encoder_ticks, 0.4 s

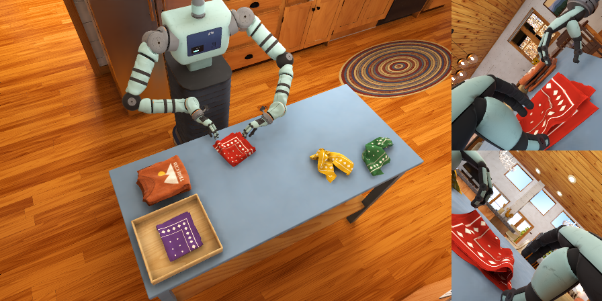R joints 35 49 -72 120 -18 -77 117, 461 -117 884, 65 13 -75, 73 14 67, 49, tips 12 8 105, 18 71 105, 3 70 105. L joints 54 41 -63 74 -46 42 79, 528 41 882, 11 -55 -83, -16 81 -56, 36, tips 13 -15 104, 18 -64 105, 3 -63 105. Torso joints 279. Base. Camera 1304 -494 2098, -50 27 -82, 43 90 3
2449,2609,1230,3417,1847,1169,3379,49,12,8,105,18,71,105,3,70,105,2668,2518,1326,2886,1526,2521,2948,36,13,-15,104,18,-64,105,3,-63,105,279,0,0,2048

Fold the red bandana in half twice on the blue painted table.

2449,2609,1230,3416,1847,1170,3379,49,13,8,105,18,71,105,3,70,105,2635,2467,1370,2822,1544,2591,2840,36,13,-15,104,18,-64,105,3,-63,105,279,0,0,2048
